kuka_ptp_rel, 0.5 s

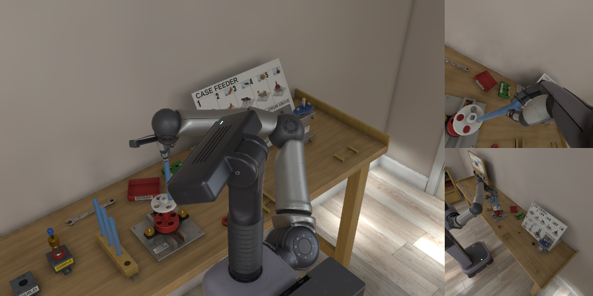R joints 136 36 74 100 -92 -95 87, 504 -104 296, 3 -1 -100, 86 -50 3, 9, tips 13 28 104, 20 50 106, 5 49 106, -8 35 48. Torso joints 721. Base. Camera -403 395 1079, 63 -49 -60, -63 -78 -3

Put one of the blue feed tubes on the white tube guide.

PTP_REL {A1 -0.47, A2 0.38, A3 -0.75, A4 1.36, A5 -0.57, A6 0.88, A7 1.15}
GRIP(0.0)
